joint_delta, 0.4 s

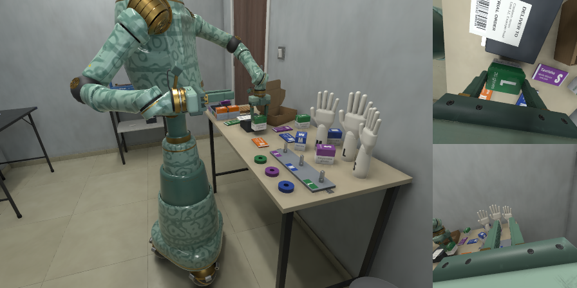R joints -46 18 44 123 142 -49 104, 286 -416 377, 94 33 1, 33 -94 1, 20. L joints 66 32 -108 83 88 -67 12, 418 191 105, 0 -1 -100, 92 40 0, 72. Torso joints 521. Base. Camera 325 -1050 525, -11 90 -43, 99 10 -5

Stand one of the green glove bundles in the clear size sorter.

R500500500501500500500500 L643585496681605385581498 B500500500
